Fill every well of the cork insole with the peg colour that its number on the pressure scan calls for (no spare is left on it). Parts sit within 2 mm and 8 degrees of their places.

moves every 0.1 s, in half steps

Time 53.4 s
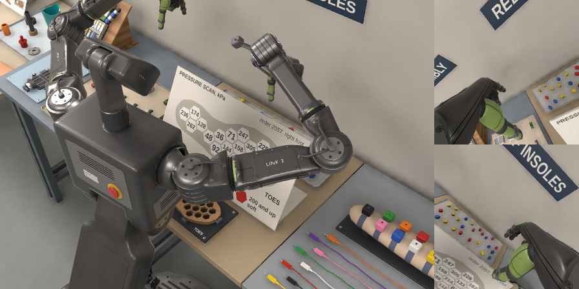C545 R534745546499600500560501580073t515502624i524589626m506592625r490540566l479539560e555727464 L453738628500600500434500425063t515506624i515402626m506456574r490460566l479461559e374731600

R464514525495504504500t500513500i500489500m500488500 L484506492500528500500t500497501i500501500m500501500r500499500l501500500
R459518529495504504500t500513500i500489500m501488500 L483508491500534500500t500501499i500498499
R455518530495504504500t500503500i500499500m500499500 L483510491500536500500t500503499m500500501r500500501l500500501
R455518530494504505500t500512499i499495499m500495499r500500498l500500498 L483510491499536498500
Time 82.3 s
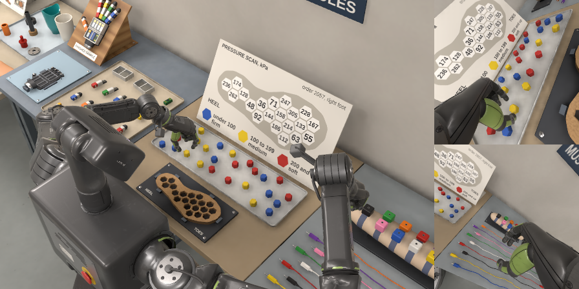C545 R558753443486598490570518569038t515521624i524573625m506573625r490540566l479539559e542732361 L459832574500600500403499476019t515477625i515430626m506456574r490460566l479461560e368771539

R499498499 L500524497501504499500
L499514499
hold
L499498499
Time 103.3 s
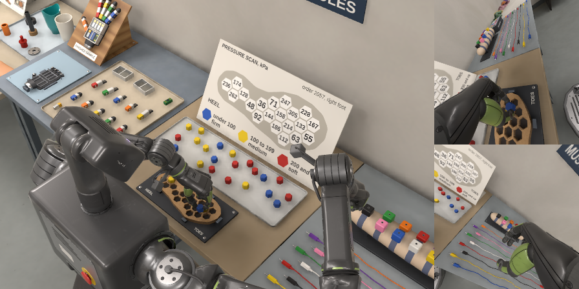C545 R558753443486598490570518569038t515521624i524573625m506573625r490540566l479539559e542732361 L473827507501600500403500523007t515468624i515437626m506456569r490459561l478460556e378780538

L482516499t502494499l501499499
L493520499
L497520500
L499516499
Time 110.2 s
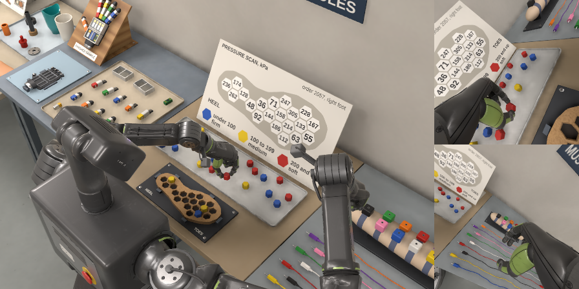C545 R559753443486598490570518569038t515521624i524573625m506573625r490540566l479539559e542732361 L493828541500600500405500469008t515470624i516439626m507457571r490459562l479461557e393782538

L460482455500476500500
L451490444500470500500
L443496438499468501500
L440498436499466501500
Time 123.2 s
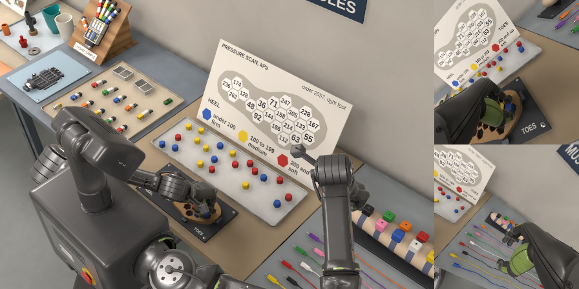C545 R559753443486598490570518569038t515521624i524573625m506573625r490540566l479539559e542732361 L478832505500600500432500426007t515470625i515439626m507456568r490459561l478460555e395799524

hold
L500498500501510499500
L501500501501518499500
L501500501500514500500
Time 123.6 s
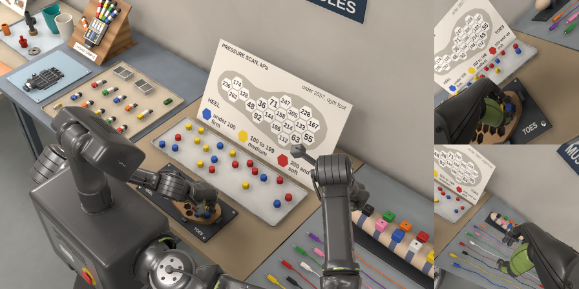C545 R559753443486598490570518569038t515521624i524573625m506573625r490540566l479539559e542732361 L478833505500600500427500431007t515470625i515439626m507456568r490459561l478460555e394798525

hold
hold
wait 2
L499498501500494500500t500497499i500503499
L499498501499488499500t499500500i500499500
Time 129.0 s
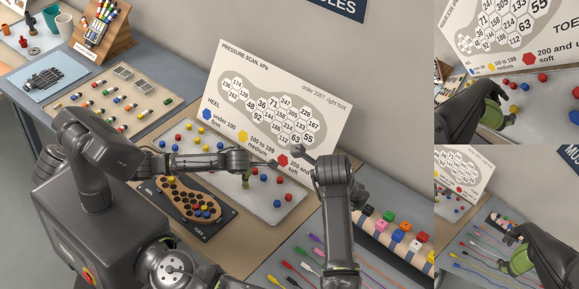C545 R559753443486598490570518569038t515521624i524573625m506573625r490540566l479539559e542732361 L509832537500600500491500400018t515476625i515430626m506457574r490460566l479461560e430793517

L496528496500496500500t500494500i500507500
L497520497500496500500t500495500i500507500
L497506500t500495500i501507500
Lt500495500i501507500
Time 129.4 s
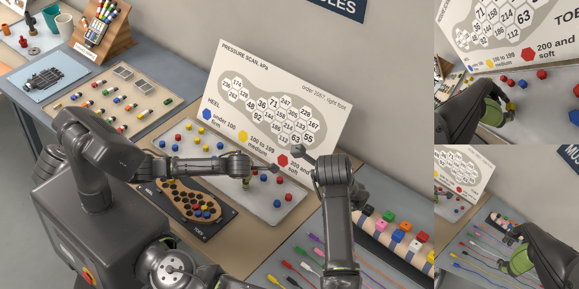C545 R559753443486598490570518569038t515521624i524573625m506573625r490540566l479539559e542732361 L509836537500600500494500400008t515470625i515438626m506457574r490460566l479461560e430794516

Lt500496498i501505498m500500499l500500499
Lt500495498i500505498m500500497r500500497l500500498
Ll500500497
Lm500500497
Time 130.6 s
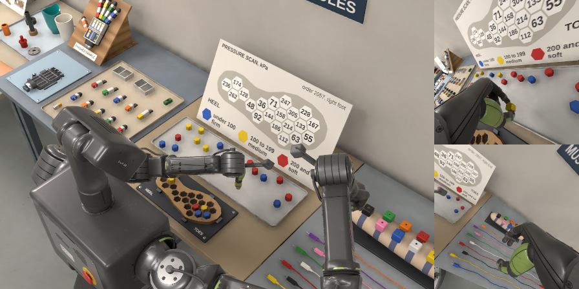C545 R559753443485598490570518569038t515521624i524573625m506573625r490540566l479539559e542732361 L503827530500600500502500400008t515470625i515439626m506456569r490459562l478460556e428794517

L467496471499488501500e504416573
L463504486499486504500m500500499r500500499l501500499e503436551
L469502483499488501500e503464525
L474500478499490501500e507466518
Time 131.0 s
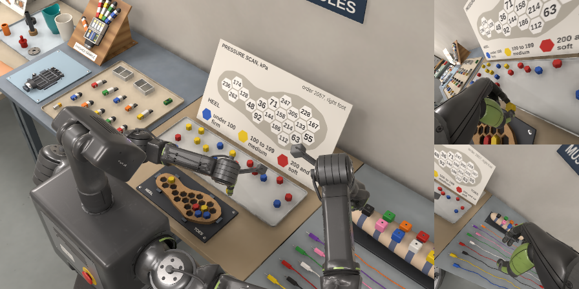C545 R559753443486598490570518569038t515521624i524573625m506573625r490540566l479539559e542732361 L496826524500600501512501401008t515470625i515439626m506456569r490459561l479460555e428782528

L477496478499492501500e512458520
L471498475499490501500e513454518
L459500462499484501500e514450517
L447502454500480500500e519448512
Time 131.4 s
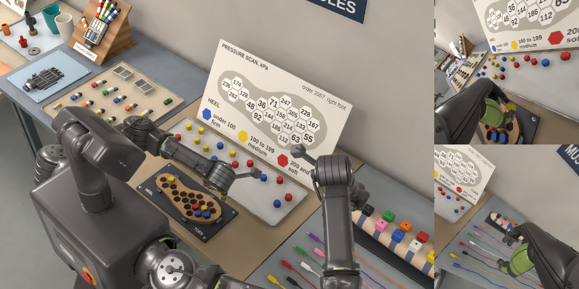C545 R559753443486598490570518569038t515521624i524573625m506573625r490540566l479539559e542732361 L489826517500600500521500402008t515470625i515439626m506456569r490459561l479460555e430772532

L454504461500484500500e516466507
L470508473499488501500e511484500
L486512486e508494497
L496514496e507492498
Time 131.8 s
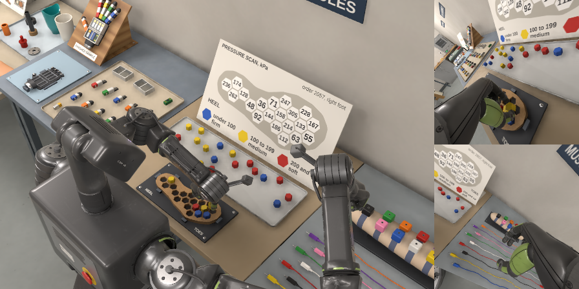C545 R559753443486598490570518569038t515521624i524573625m506573625r490540566l479539559e542732361 L482828511500600500530500405008t515470625i515439626m506456569r490459561l479460555e433767533

L497514500e507492498
L497510500e507492498
L497506500e506490500
Le508486500
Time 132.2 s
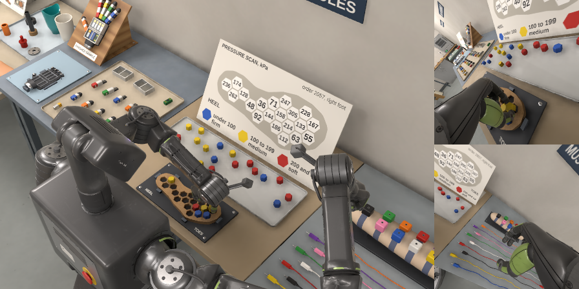C545 R559753443486598490570518569038t515521624i524573625m506573625r490540566l479539559e542732361 L482831511500600500530500405008t515470625i515439626m506456569r490459561l479460555e434765533

hold
L497498500
hold
hold
L499504499
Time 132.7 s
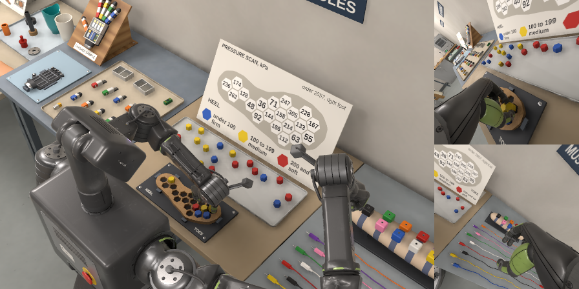C545 R559753443486598490570518569038t515521624i524573625m506573625r490540566l479539559e542732361 L482831511500600500530500405008t515470625i515439626m506456569r490459561l479460555e434764533

L499508499
L499506499
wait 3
L497500500t500498499i500502499
Lt499500500i500501500
Lt500502500i500498500
Lt500504500i499496500
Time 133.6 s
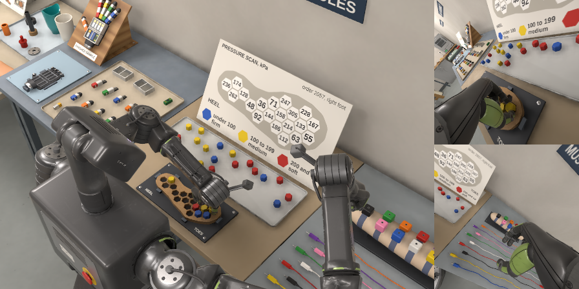C545 R559753443486598490570518569038t515521624i524573625m506573625r490540566l479539559e542732361 L483833510500600500530500405009t515471625i515438626m506456569r490459561l479460555e435765532

Lt500509500i499489500m500500501r500500501l500500501
Lt500506500m500500502r500500502l500501502
Lt500503500i500494500m500501503r500501503l500501503
Lt500499500m500501503r500501503
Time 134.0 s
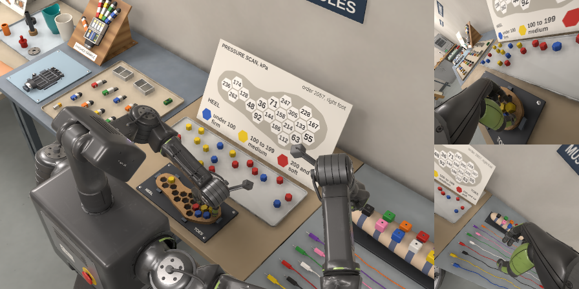C545 R559753443486598490570518569038t515521624i524573625m506573625r490540566l479539559e542732361 L483833510500600500530500405021t515478625i515428626m506457571r490459563l478460557e434765532

Li500501499m500500502r500500502l500500502
Lm500500502r500500502
L497496500
L497482500m500499502l501500501e504480504
L499468496m500499501e513462504
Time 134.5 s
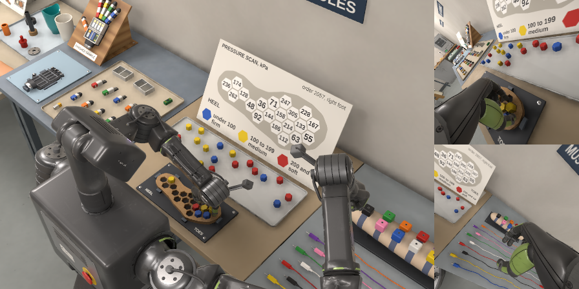C545 R559753443486598490570518569038t515521624i524573625m506573625r490540566l479539559e542732361 L483831510500600500530500405019t515477625i515429625m506457573r490460566l478461559e435764533

L501476473e521478493
L504490453e529500478
L504500465
L501502487
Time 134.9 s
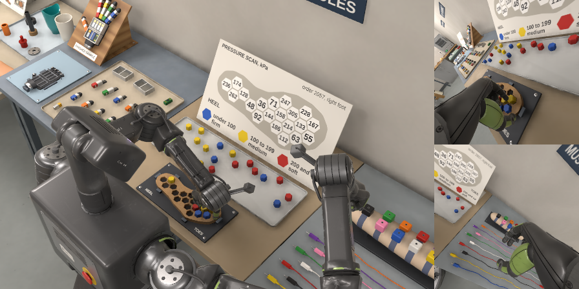C545 R559753443486598490570518569038t515521624i524573625m506573625r490540566l479539559e542732361 L484829504500600500530500405020t515477625i515429625m506456574r490460566l479461559e440761530

L497508500
L496512501
L496514501
L496516501
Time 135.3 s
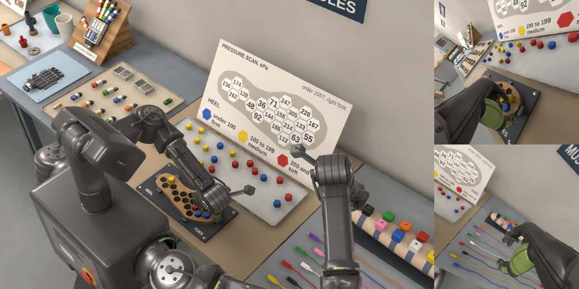C545 R558753443486598490570518569038t515521624i524573625m506573625r490540566l479539559e542732361 L484831504500600500530500405019t515477625i515430625m506456574r490460566l479461559e440763529

L497518503499502499500i500500501
L496522501
hold
Li501497502
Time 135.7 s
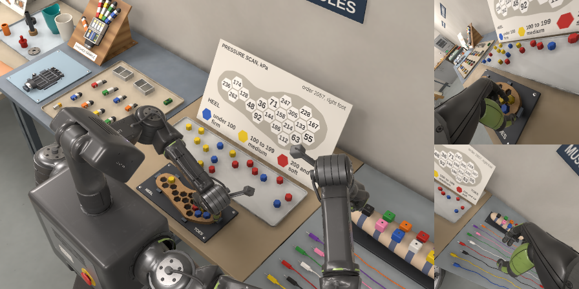C545 R558753442486598490570517569038t515521624i524573625m506573625r490540566l479539559e543732361 L484831504501600502530502404018t515477625i515432624m506456574r490460566l479461559e439763529

hold
Li501496502
Li500495502
Li500494502
L497518497
L496504499i500493502
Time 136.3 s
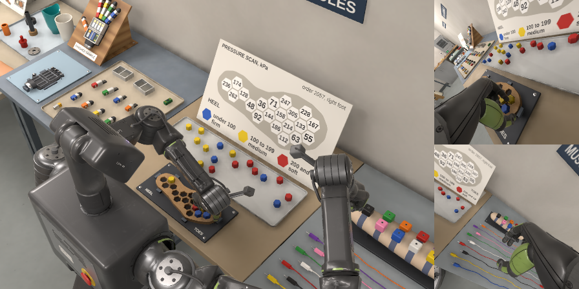C545 R558753442486598490570518569038t515521624i524573625m506573625r490540566l479539559e543732361 L484831504500600502530502404018t515477625i515431625m506456574r490460566l479461559e440763529

L496490501i500494501
L493484516
L490484530499504499500i500500499
L485488550500508500500i500503499
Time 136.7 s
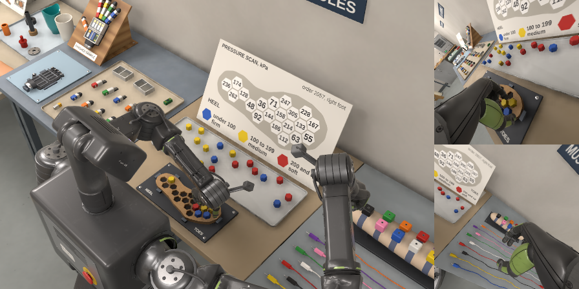C545 R559753443485598489570518569038t515521624i524573625m506573625r490540566l479539559e543732361 L483829506500600500529500404021t515477625i515426627m506456574r490460566l479461559e437761532

L481492568500510500500e457472536
L480496587500512500500e443470542
L477498598500514500500i500501500e435470540
L476500602500514500500e434470536
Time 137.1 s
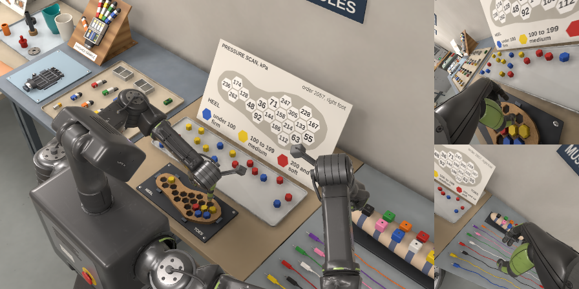C545 R559753443486598490570518569038t515521624i524573625m506573625r490540566l479539559e542732361 L479828525500600500519500402020t515477625i515428626m506456574r490460566l479461559e425755541

L476498602499514499500
L474498601500514500500
L476498599501514499500
L478502591501512499500e446482515
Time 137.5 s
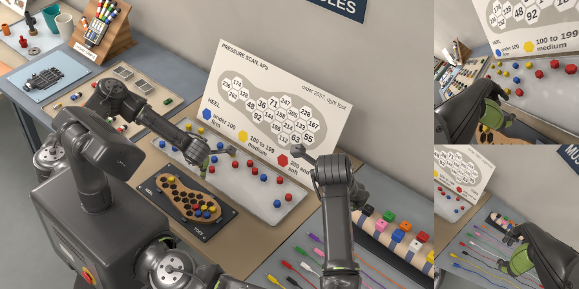C545 R559753443486598490570518569038t515521624i524573625m506573625r490540566l479539559e542732361 L475828545500600500510500401020t515477625i516429626m506456574r490460566l479461559e410750546

L481506579500510500500
L487512557500508500500
L491516535501506499500
L493512516
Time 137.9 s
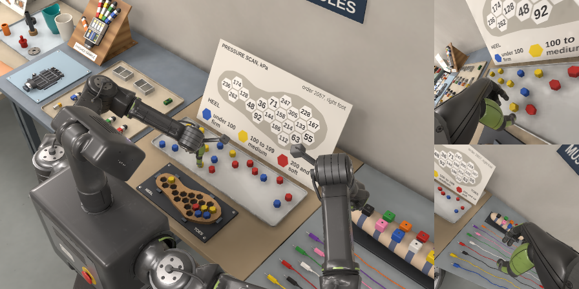C545 R559753443486598490570518569038t515521624i524573625m506573625r490540566l479539559e542732361 L472830560500600500503500400020t515477625i516429626m506456574r490460566l479461560e404749548

hold
hold
hold
hold
hold
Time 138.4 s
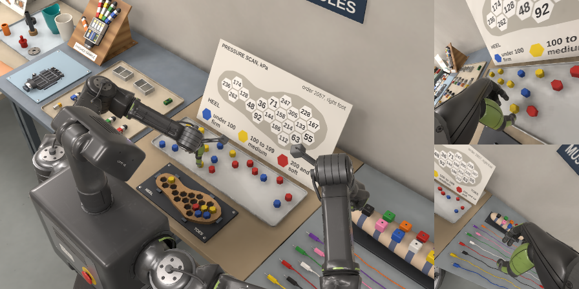C545 R559753443486598490570518569038t515521624i524573625m506573625r490540566l479539559e542732361 L471831561500600500502500400020t515477625i516429626m506456574r490460566l479461560e403750548

L500514500500496500500t500495500i500506500
L501528499500492500500
L501520499t500495500i500506500
Lt500495500i500506500
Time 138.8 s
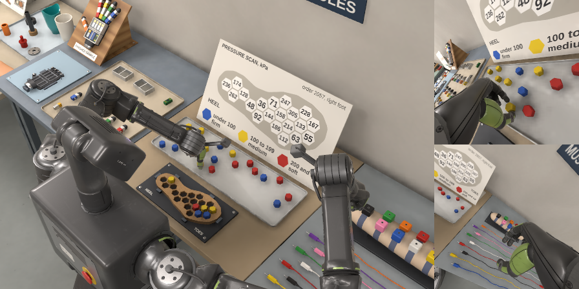C545 R559753443486598490570518569038t515521624i524573625m506573625r490540566l479539559e542732361 L472836561500600500506500400012t515472625i516434626m506456574r490460566l479461560e405753547

L497498500t500495500i500506500
Lt500495500i500507500
Lt500498499i500504499
Lt500495498i501506498m500500498r500500498l500500498
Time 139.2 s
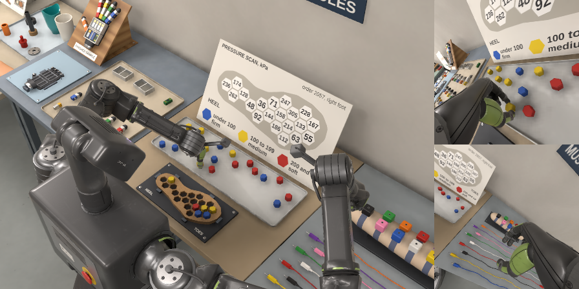C545 R558753443486598490570518569038t515521624i524573625m506573625r490540566l479539559e542732361 L472835561500600500506500400008t515470625i515439626m506456574r490460566l479461559e405752547

Li501505498m500500497r500500497
L499496499t500492498i501506498m500500497l500500497
L499484499t501493499m500500497r500500497
L499470499
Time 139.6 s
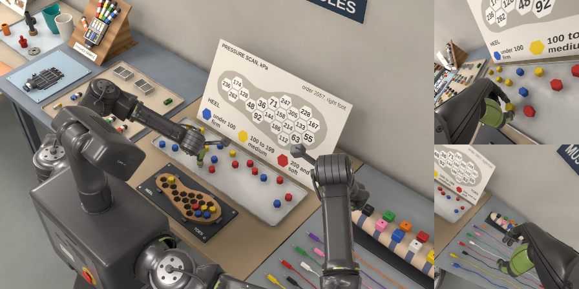C545 R559753443486598490570518569038t515521624i524573625m506573625r490540566l479539559e542732361 L472833561500600500506500400008t515470624i516439626m506456570r490460562l479460556e405752547

L496460487500498500500
L493460473500496500500m500500498r500499499l500499499e497478503
L492468453500494500500e511482500
L491480435499492501500
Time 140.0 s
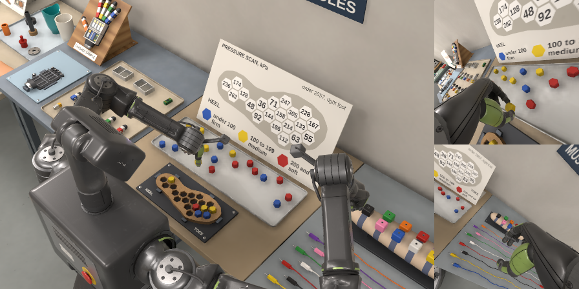C545 R558753443486598489570518569038t515521624i524573625m506573625r490540566l479539559e542732361 L470826554500600500509500400008t515470625i516439626m507456569r490459561l478460555e405748548

L489490420500490500500
L488498410500488500500
L486500405500486500500
L485498404499488501500e544518487
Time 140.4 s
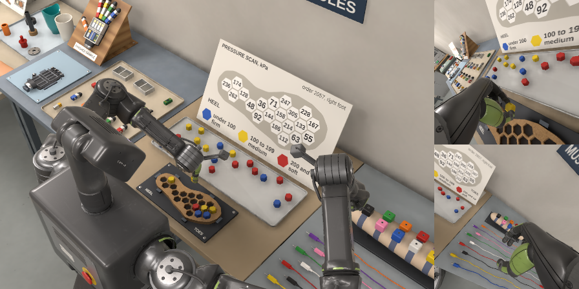C545 R559753443486598490570518569038t515521624i524573625m506573625r490540566l479539559e542732361 L468826534500600501518501402008t515470625i516439626m507456568r490459561l478459555e411751546

L486498405499488501500e549516484
L486500408500488500500
L488500415500488500500
L488502427500490500500e548518477
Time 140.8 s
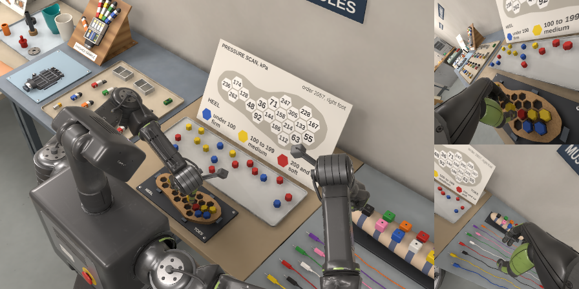C545 R559753443486598490570518569038t515521624i524573625m506573625r490540566l479539559e542732361 L466826517500600501526501403008t515470625i516439626m507456568r490459561l478459555e421756542

L491506446499494499500e544496481
L494508466497496500500
L496512484
L496514496
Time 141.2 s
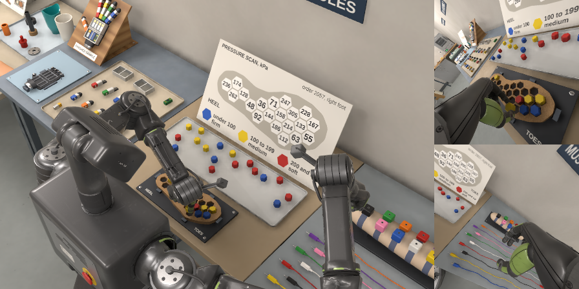C545 R559753443486598490570518569038t515521624i524573625m506573625r490540566l479539559e542732361 L465829508500600500529500404008t515470625i516439626m507456568r490459561l478459555e428757539

L497514500500500500500
L497510500
L497506500
L499502501
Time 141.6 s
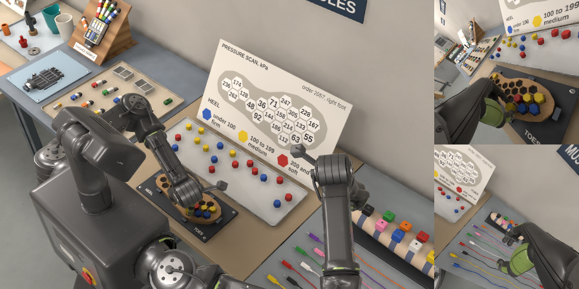C545 R559753443486598490570518569038t515521624i524573625m506573625r490540566l479539559e542732361 L465831508500600500529500404008t515470625i516439626m507456568r490459561l478459555e428759538

L499500501
hold
hold
L499504499500502500500
L499508499
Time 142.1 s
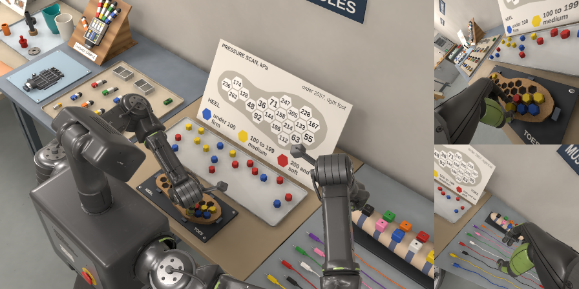C545 R559753443486598490570518569038t515521624i524573625m506573625r490540566l479539559e542732361 L465832508500600500529500404008t515470625i516439626m507456568r490459561l478459555e428759538

L499506499500502500500
hold
hold
L499498501t500495499i501505499
Lt500498500i500502500
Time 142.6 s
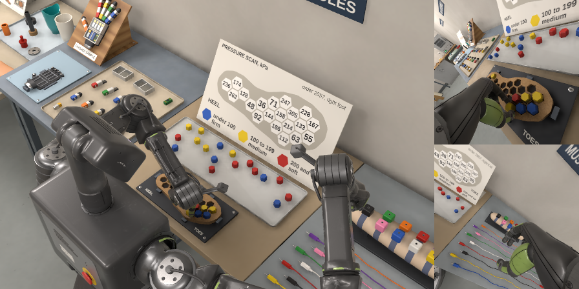C545 R559753443486598490570518569038t515521624i524573625m506573625r490540566l479539559e542732361 L466832508500600500528500404008t515470625i516439626m507456568r490459561l478459555e428760538

Lt500501500i500499500
Lt500503500i499497500
Lt500505500i499495500
Lt500508499i499490499m500500502r500500502l500500502
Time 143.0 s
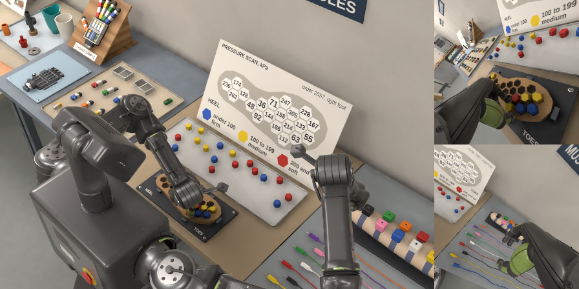C545 R559753443486598490570518569038t515521624i524573625m506573625r490540566l479539559e542732361 L466832508500600500528500404012t515473625i515436626m507456568r490459561l478459555e428760538

Lt500505499i500493499m500501504l500501503
Lr500501503
Lm500501503r500500502l501501502
Lm500500502r500500502
L497496500r500500502
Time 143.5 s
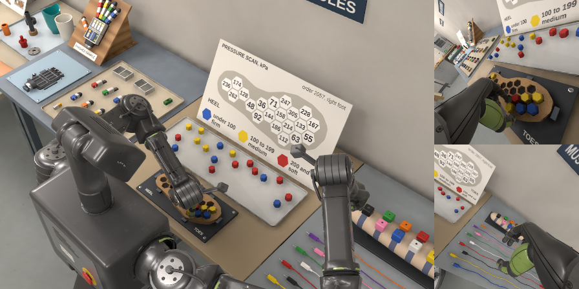C545 R559753443486598490570518569038t515521624i524573625m506573625r490540566l479539559e542732361 L466832508500600500528500404020t515478624i515429625m507457573r490460565l479461559e428760538

L497484500i500501500l500500501
L499474496t500499500
L501480473m500500501
L501490453e541494478
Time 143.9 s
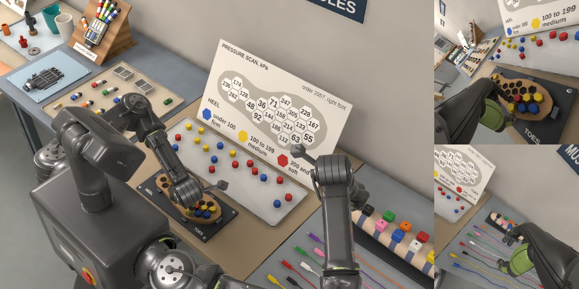C545 R559753443486598490570518569038t515521624i524573625m506573625r490540566l479539559e542732361 L466829506500600500528500404019t515477624i515429625m507457574r490460566l479461560e429759538

L500500463e537486483
L498504487e521484490
L497508500e506496497
L497510503
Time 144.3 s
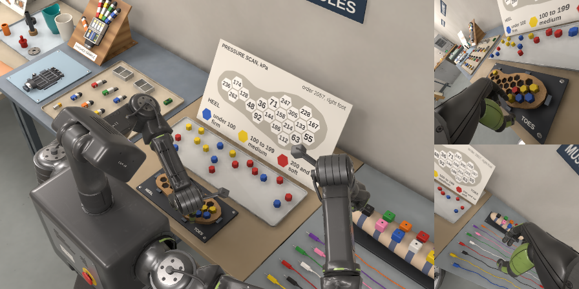C545 R559753442485598490570518569038t515521624i524573625m506573625r490540566l479539559e542732361 L466829501500600500528500404019t515477624i515429625m507457574r490460566l479461560e435757535

L496514501
L497516503
L497518503i500497501
L496520501
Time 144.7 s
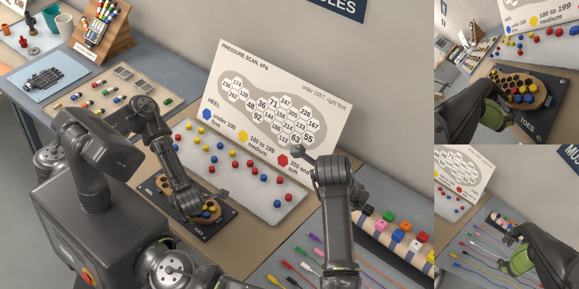C545 R558753443486598490570518569038t515521624i524573625m506573625r490540566l479539559e543732361 L466831502500600501528501404017t515477624i515432624m507457574r490460566l479461560e434758535

Li500496502
Li500495502
Li499494502
Li499493502
L497516497i500492503
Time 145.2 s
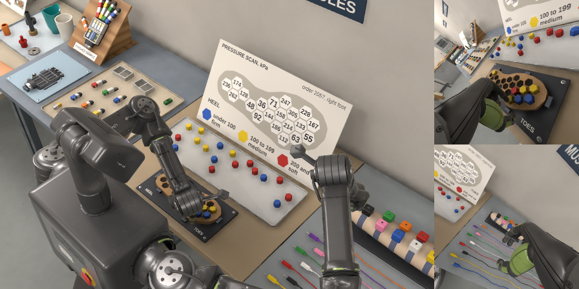C545 R558753442486598490570518569038t515521624i524573625m506573625r490540566l479539559e543732361 L466831502500600502528502404017t515477624i515433624m507457574r490460566l479461560e435758535

L496502499i500491503
L496488501496502499500
L497484514497504500500i500492501
L500484528497508500500i500501499
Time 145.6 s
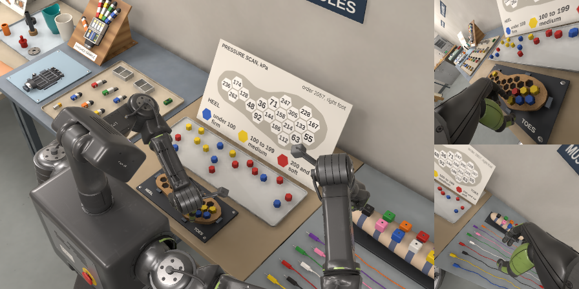C545 R559753443485598489570518569038t515521624i524573625m506573625r490540566l479539559e543732361 L466829503500600501527501404021t515477624i515424627m507457574r490460566l479461560e433756536

L502488547499514499500i500504499
L505492566500518500500i500505499e458464529
L508496583500522500500i500503499e452456529
L511498597500526500500
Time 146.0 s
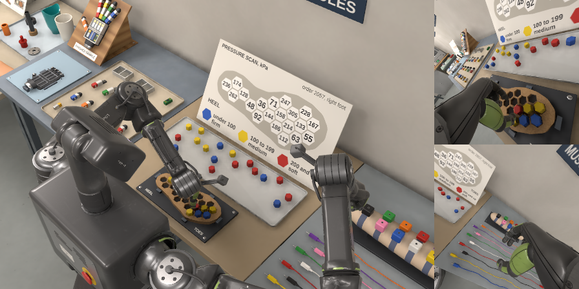C545 R559753443486598490570518569038t515521624i524573625m506573625r490540566l479539559e542732361 L468828517500600500514500401019t515477624i515429626m507457574r490460566l479461560e425749542

L511498600500528500500
L511498600501528499500
L511498600500528497500e441476518
L510498599499528499500e448478513
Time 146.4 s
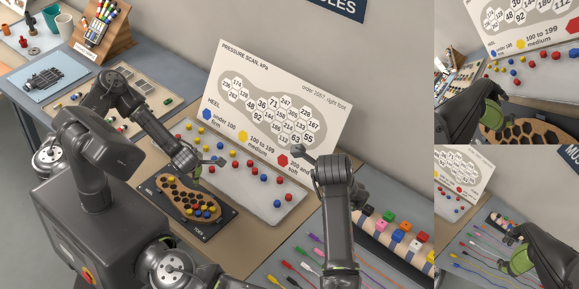C545 R559753443486598490570518569038t515521624i524573625m506573625r490540566l479539559e542732361 L471828536500600500495500400019t515477624i515429625m507457574r490460566l479461560e411743547

L510498599500528500500e455484509
L513498599501526499500
L513498599501526499500e456508508
L511498597501528499500e466510506
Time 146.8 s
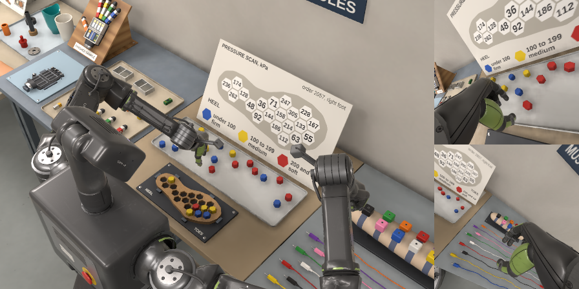C545 R559753443486598490570518569038t515521624i524573625m506573625r490540566l479539559e542732361 L474828561500600500473500404019t515477624i515429625m507457574r490460566l479461560e401741548

L508504589500524500500e477508500
L508506575500520497500e493506502
L505514552500516497500e506510500
L503516534500510500500e507512498
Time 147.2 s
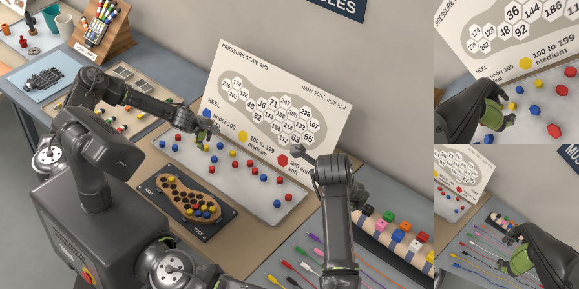C545 R558753443486598489570518569038t515521624i524573625m506573625r490540566l479539559e542732361 L476829577500600500459500409019t515477624i515429625m507457574r490460566l479461560e399742549

L502512516
hold
L499500499501500499500
hold
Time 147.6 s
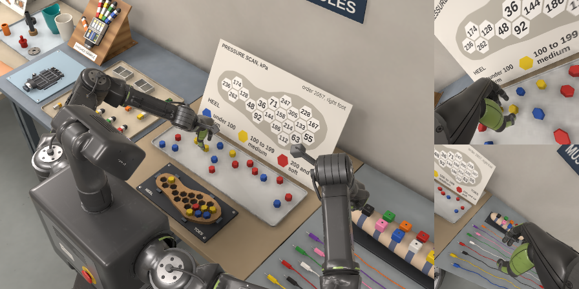C545 R559753443486598489570518569038t515521624i524573625m506573625r490540566l479539559e542732361 L476832580500600500456500410019t515477624i515429625m507457574r490460566l479461560e399744549

hold
hold
hold
L497514497500502500500t500497500i500504500
L496528496
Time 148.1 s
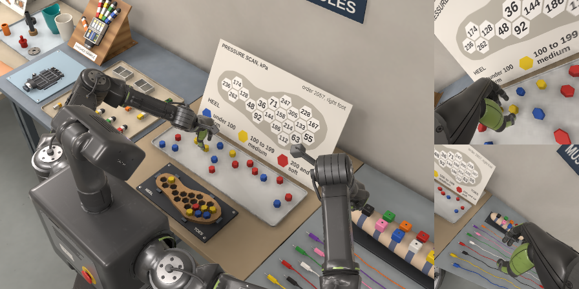C545 R559753443486598490570518569038t515521624i524573625m506573625r490540566l479539559e542732361 L476833580500600500455500411018t515476624i515430625m507457574r490460566l479461560e400745549

L496520496i500504500
Lt500497500i500505500
L499498499
Lt500497500i500505500
